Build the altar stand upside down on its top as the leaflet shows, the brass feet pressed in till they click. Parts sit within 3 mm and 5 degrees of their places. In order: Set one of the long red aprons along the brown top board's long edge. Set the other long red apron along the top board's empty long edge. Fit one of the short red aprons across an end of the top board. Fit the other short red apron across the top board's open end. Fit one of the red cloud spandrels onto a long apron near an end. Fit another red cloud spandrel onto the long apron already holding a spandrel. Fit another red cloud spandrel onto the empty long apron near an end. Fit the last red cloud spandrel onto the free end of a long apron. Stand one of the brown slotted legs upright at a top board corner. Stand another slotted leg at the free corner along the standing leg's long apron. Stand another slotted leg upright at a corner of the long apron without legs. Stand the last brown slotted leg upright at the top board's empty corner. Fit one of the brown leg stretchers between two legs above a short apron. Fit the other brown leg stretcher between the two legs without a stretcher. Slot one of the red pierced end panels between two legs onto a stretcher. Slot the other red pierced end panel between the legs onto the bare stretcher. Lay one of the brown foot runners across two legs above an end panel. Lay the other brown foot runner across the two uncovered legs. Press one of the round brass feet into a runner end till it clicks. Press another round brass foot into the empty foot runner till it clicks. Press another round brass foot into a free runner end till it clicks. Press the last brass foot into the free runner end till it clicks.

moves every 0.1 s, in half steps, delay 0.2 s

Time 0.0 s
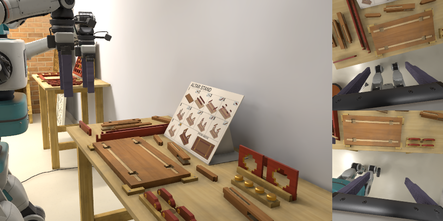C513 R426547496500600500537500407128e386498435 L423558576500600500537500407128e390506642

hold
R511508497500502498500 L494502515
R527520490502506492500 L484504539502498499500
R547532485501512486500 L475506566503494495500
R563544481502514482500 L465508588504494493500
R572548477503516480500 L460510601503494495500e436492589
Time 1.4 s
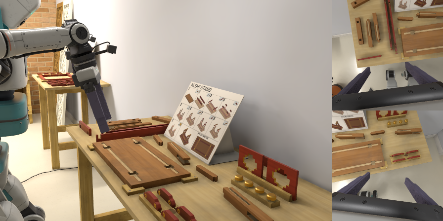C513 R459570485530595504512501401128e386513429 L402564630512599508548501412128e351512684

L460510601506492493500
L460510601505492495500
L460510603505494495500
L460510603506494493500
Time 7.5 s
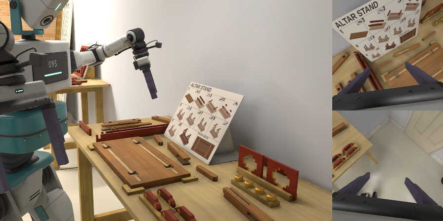C513 R450570400528595488459500409128e364514388 L484570618530595503510500401128e403531658

B515502581
B515502580
B515501579
B515501576
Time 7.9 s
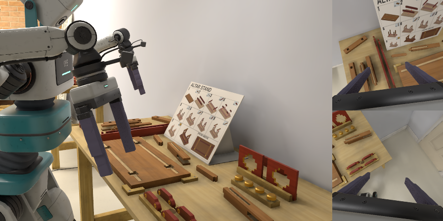C513 R486570422530595495484500401128e405514389 L464569642529595510535500406128e375531661

B514501572
B513501568
B512500564
L500500500 B512500559
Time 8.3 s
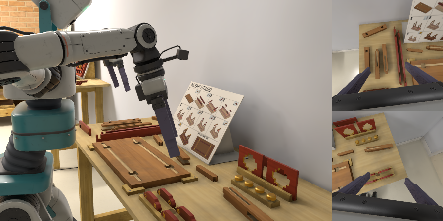C513 R512570450530595502507500400128e441514399 L440570659526595517555500417128e350531657

R501500498 B511500553
L502500501 B509501546
B507501539
B506500532
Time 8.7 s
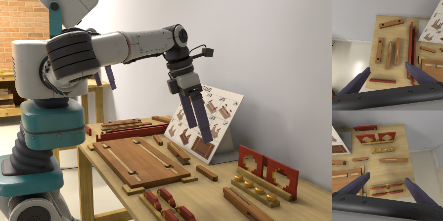C513 R528570474530595507524500403128e465514411 L421570668522595521569500428128e333531651

L501500498 B505500525
R501500498 B503500517
R499500497 L503500499 B502500508
hold
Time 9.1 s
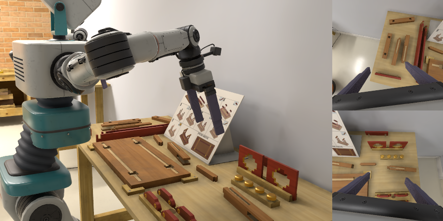C513 R534570488529595510533500406128e476513418 L410570671520595523576500434128e325531647

R500500500
hold
hold
hold
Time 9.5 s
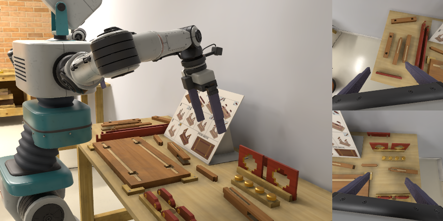C513 R535570489529595511534500406128e476513418 L409569671520595523576500435128e326531647

E501501
E512512
E526525
E532532
E524524
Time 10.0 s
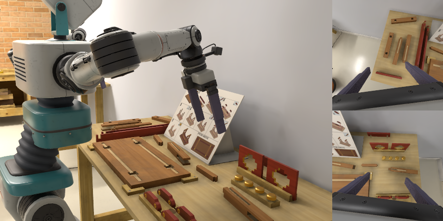C513 R535570489529595511534500406128e476513418 L409569671520595523576500435128e326531647

hold
hold
hold
hold
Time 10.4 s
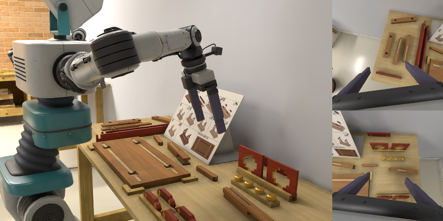C513 R535570489529595511534500406128e476513418 L409569671520595523576500435128e326531647

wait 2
L517512490499502502460
L538524480497506505460
L558536469494510508460
L570544461493512510500
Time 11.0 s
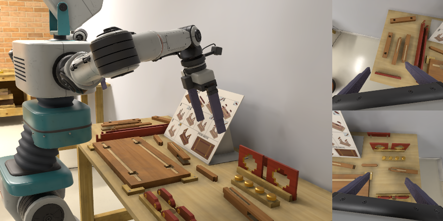C513 R535569489529595511534500406128e476513418 L413572669519596522575500433128e329530649

L574548459493514510460
L574550459494514508460
L574548456494514508460
L574548456494514508466
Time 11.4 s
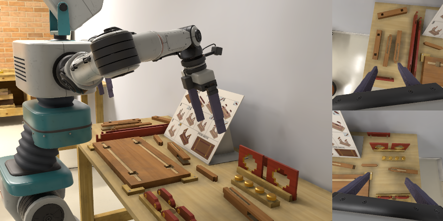C513 R535570489529595511534500406128e476513418 L429583660513598515567503426053e347529658

L575548457493512507500e591502516
L574548459493512507500
L576546460493514507500
L574546459493514507500
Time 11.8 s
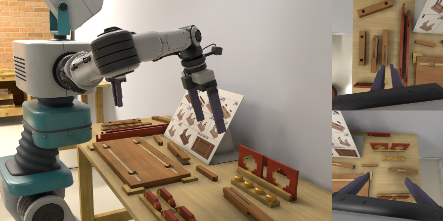C513 R535570489529595511534500406128e476513418 L446593651507599509560503420019e368530662

L574546459491514506500
L572546459491514506500
L560538466495510504500
L541526475496508502500
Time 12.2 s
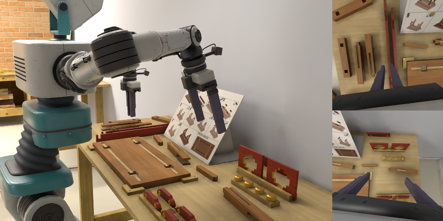C513 R535570489529595511534500406128e476513418 L462604642501600502551501414019e389534660

L520512489
L507504497
hold
hold
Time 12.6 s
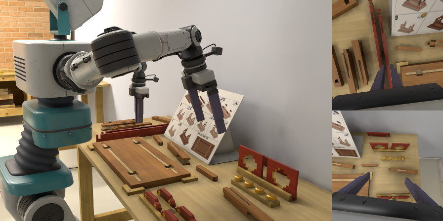C513 R535570489529595511534500406128e476513418 L468607638500600500548500412019e396536658

L499514502
L498530503
L501540503
L502542501
L500544500
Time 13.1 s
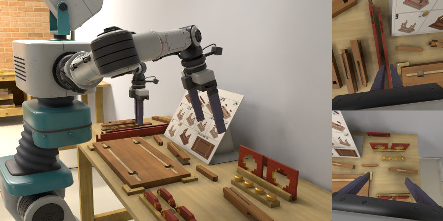C513 R535570489529595511534500406128e476513418 L468612639500600500548500412019e396539658

L499540502
L500524500
hold
hold
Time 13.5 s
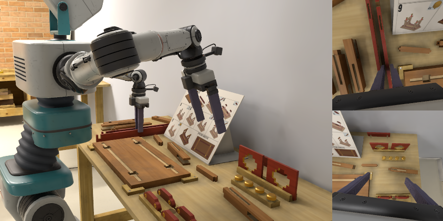C513 R535570489529595511534500406128e476513418 L468621639500600500548500412019e396542657

L500500500500500500481
hold
hold
hold
hold
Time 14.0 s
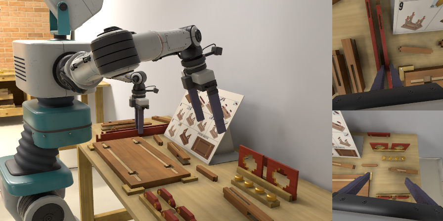C513 R535570489529595511534500406128e476513418 L468621639500600500548500412013e396542657

hold
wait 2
L498476499
L495452497
L475438480e482468509
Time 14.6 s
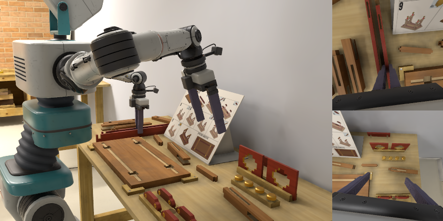C513 R535570489529595511534500406128e476513418 L468619639500600500548500412012e396541658

L452436460e464466514
L444436447
L444434440
L453434434
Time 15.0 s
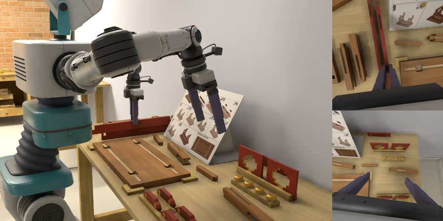C513 R535570489529595511534500406128e476513418 L459605631501600500548500412012e390535660

L461436430499498502500
L474444429499488502500
L488452433499478502500
L497460437499470502500
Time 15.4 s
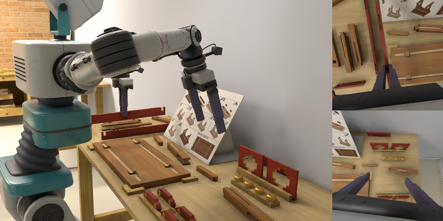C513 R535569489529595511534500406128e476513418 L451592616501600501551500414012e390529660

L506466439497466501500
L512470440497464501500e551474479
L519474440500464500500e556472475
L528480442500466500500e558478472
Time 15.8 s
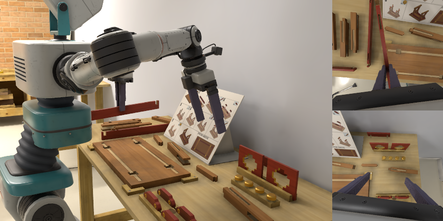C513 R535569489529595511534500406128e476513418 L452584603500600500571500430012e400524657

L532486442498466499500
L537492446498464499500
L540498445500464500500
L543504447500466500500
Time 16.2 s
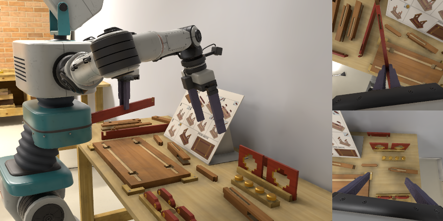C513 R535570489529595511534500406128e476513418 L459581590500600500588500452012e413520649

L546508451499466497500
L548514455499466497500
L548520458498466499500
L547528460498464499500
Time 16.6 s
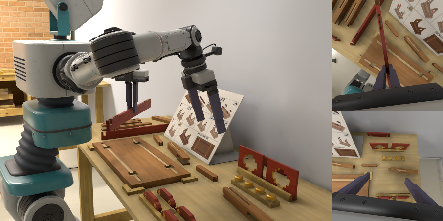C513 R535569489529595511534500406128e476513418 L469583579500600501597500477012e425519640

L545532463499464497500
L544538467501466498500
L542542471498466499500
L536550476498464499500
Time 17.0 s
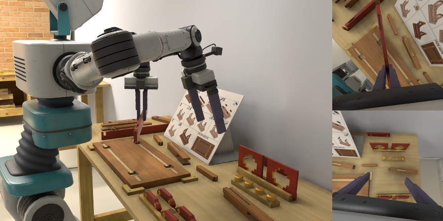C513 R535570489529595511534500406128e476513418 L479590571500600500600500505012e434523631

L531556480499464497500
L525560485501466498500
L517558490500468500500
L509550494498474499500
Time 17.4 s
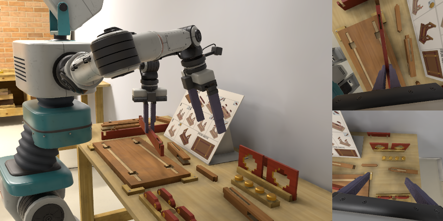C513 R535570489529595511534500406128e476513418 L486602566500600500595500532012e439529624

L504536498499480497500
L501518498
L500504500500498500500
hold
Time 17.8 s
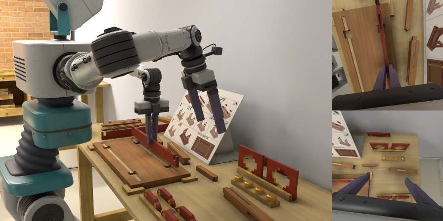C513 R535570489529595511534500406128e476513418 L487611566501600500589500546012e439533623

hold
L497512501500498500500
L497522501
L500520500
L500510500
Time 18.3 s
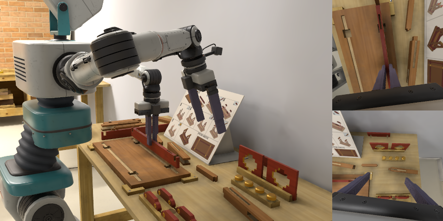C513 R535570489529595511534500406128e476513418 L487613566500600500588500547012e439535623

L500506500
L500504500
L502502501
L502502501
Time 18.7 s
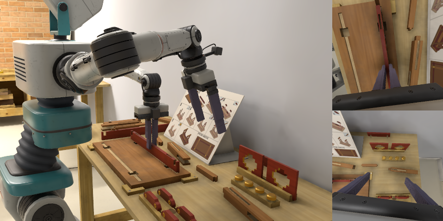C513 R535569489529595511534500406128e476513418 L487615566500600500588500547012e439536623

L501502503
L496502502
L496502499
L498502496
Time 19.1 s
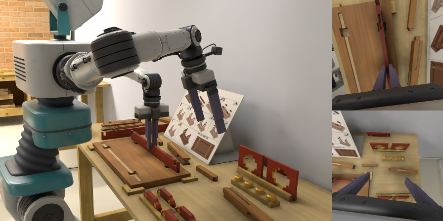C513 R535570489529595511534500406128e476513418 L487615566500600500588500547012e439536623

L501502496
L502502494
L501504496
L499504502
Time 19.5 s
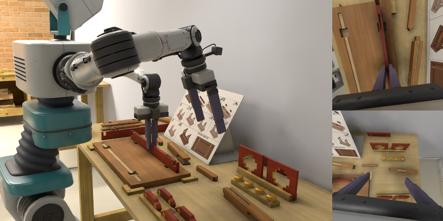C513 R535570489529595511534500406128e476513418 L487615566500600501589499546012e440536622

hold
hold
L500502500500498500513
hold
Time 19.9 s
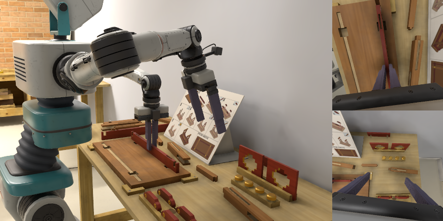C513 R535570489529595511534500406128e476513418 L487616566500600500589500546012e439536623

hold
hold
L500500500
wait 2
L500476500
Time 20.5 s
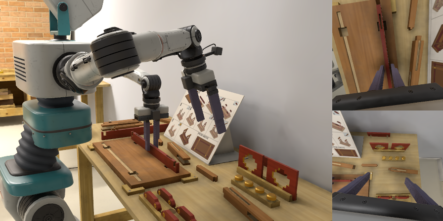C513 R535570489529595511534500406128e476513418 L487616566500600500588500547025e439536623

L499454504500498500500
L497454522500488500500
L492468543500476500500
L489482558502468501500
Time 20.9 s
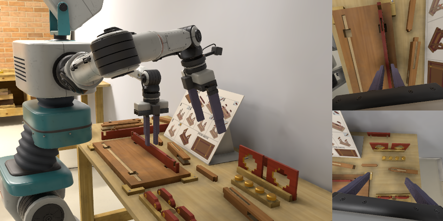C513 R535570489529595511534500406128e476513418 L486609568501600500586500551025e438532625

L490490564499464502505
L489494565499464502500e465488544
L488498567500464500500
L488498567502466501500
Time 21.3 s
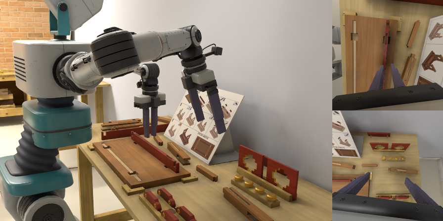C513 R535570489529595511534500406128e476513418 L484606581500600499570500571025e431530635

L488498567502466501500
L490500568500464500500
L488502570500464500500
L487502569502464501500
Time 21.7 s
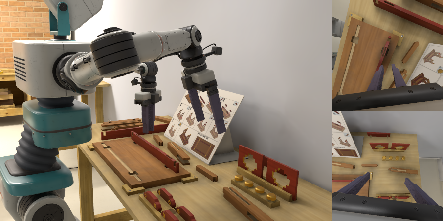C513 R535570489529595511534500406128e476513418 L482606596500600500548500588030e423529643

L488500567502464501500
L488500567500466500500
L488502567500466500500
L488502567500464500500
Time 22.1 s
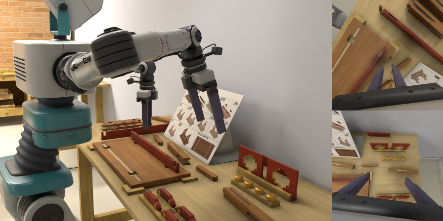C513 R535570489529595511534500406128e476513418 L479606611500600500523500597030e414529649

L490502568502464501500
L490502568502464501500
L488502567500464500500
L488502567500466500500
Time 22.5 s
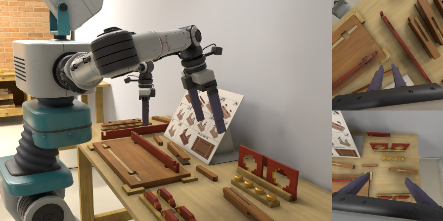C513 R535570489529595511534500406128e476513418 L476606626500600500495500600030e407530654

L488502567500466500500
L489502565500464500500
L490502564502466501500
L491502552502472501500
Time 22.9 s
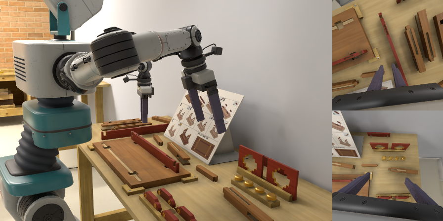C513 R535570489529595511534500406128e476513418 L474607641500600499468501595030e401530657

L494502537501480498500
L496502519501490498500
hold
hold
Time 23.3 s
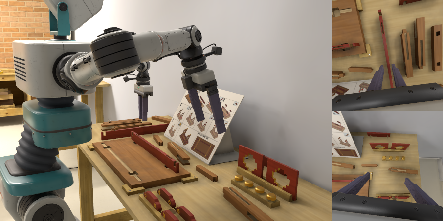C513 R535569489529595511534500406128e476513418 L472607650500600500454500589030e398531658

hold
hold
L503514499e504500501
L503530499e508504498
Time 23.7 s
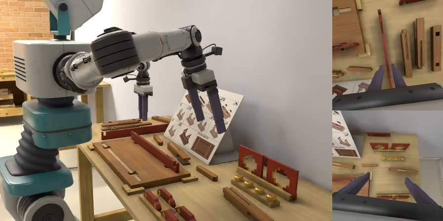C513 R535570489529595511534500406128e476513418 L472607650500600500454500589030e398531658

L501540498
L498544499
L500544500
L500540500
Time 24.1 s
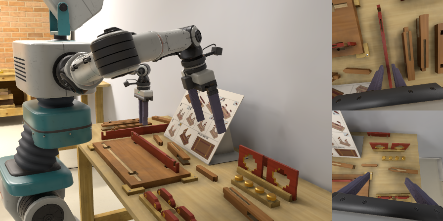C513 R535570489529595511534500406128e476513418 L472615649500600500454500589030e399533657

L500524500
L500508500
hold
L500500500500500500470
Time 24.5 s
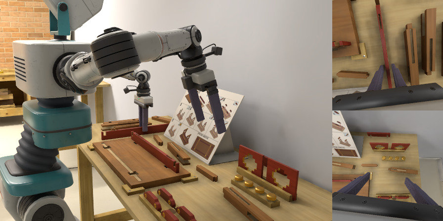C513 R535570489529595511534500406128e476513418 L472621649500600500454500589030e400536657

hold
hold
hold
hold
hold
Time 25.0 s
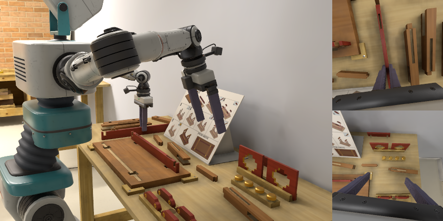C513 R535570489529595511534500406128e476513418 L472621650500600500454500589012e400536657

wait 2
L500476500
L496454495
L471448475
L446456451
L435462436
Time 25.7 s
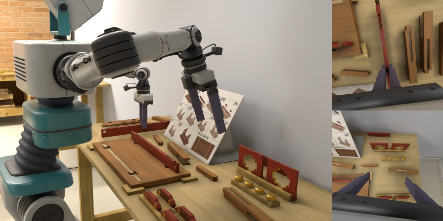C513 R535570489529595511534500406128e476513418 L471615648500600500454500589012e396532658

L436464427
L441468420
L447472418498504503500
L460478424499516502500e501482498
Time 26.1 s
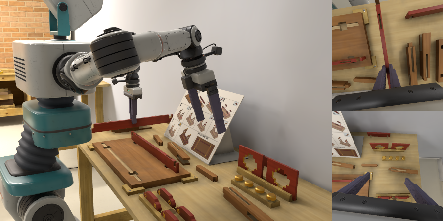C513 R535570489529595511534500406128e476513418 L458606634501600501454500589012e387529661

L472484432499528502500
L478488436499534502500
L481490439499534502500
L486492439499534502500
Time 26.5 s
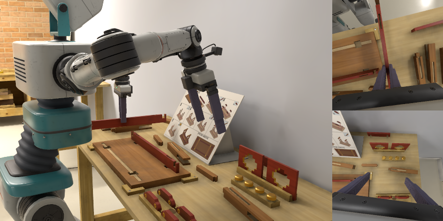C513 R535570489529595511534500406128e476514418 L449602618500600501467500595012e389526660

L489494439499536502500
L491494438500536500500
L495496436498536499500
L498498436498534499500
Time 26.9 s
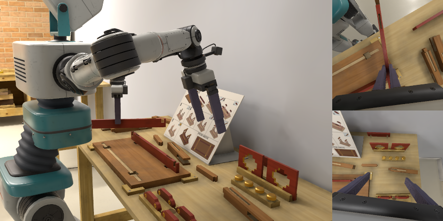C513 R535570489529595511534500406128e476514418 L446601604499600501494499600012e397525658

L498500436499534502500
L501500438499536502500
L504502437500536500500
L507504437498534499500
